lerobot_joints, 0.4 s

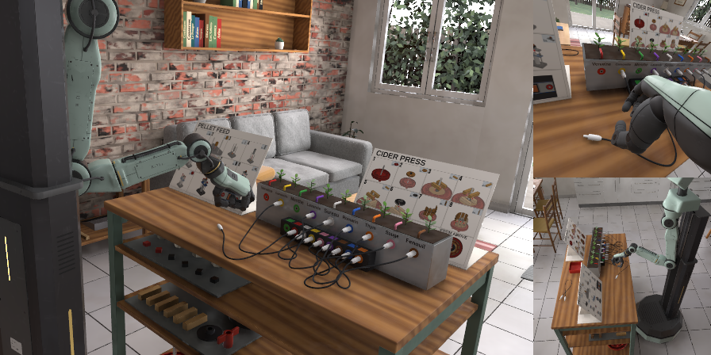R joints 34 -15 122 6 -68 24, 448 -173 943, 24 25 -94, 64 -77 -4, 12, tips 22 35 129, 23 79 131, 8 53 89, -13 48 79. Torso joints 784. Base. Camera -738 -1023 1468, 82 50 -28, 54 -84 5
{"j1.pos": 33.6, "j2.pos": -15.4, "j3.pos": 122.0, "j4.pos": 6.1, "j5.pos": -68.0, "j6.pos": 23.6, "grip.pos": 10, "thumb_x.pos": 22.1, "thumb_y.pos": 34.9, "thumb_z.pos": 128.8, "index_x.pos": 23.2, "index_y.pos": 78.6, "index_z.pos": 130.5, "middle_x.pos": 8.3, "middle_y.pos": 52.9, "middle_z.pos": 89.2, "ring_x.pos": -13.5, "ring_y.pos": 48.2, "ring_z.pos": 79.4, "t1.pos": 783.9, "forward.pos": 0.0, "left.pos": 0.0, "turn_left.pos": 0.0}

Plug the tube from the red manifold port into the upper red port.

{"j1.pos": 34.2, "j2.pos": -15.5, "j3.pos": 116.0, "j4.pos": 13.2, "j5.pos": -67.1, "j6.pos": 11.0, "grip.pos": 10, "thumb_x.pos": 21.6, "thumb_y.pos": 34.4, "thumb_z.pos": 128.4, "index_x.pos": 22.9, "index_y.pos": 78.4, "index_z.pos": 130.5, "middle_x.pos": 8.3, "middle_y.pos": 52.9, "middle_z.pos": 88.7, "ring_x.pos": -13.2, "ring_y.pos": 48.9, "ring_z.pos": 78.9, "t1.pos": 783.9, "forward.pos": 0.0, "left.pos": 0.0, "turn_left.pos": 0.0}
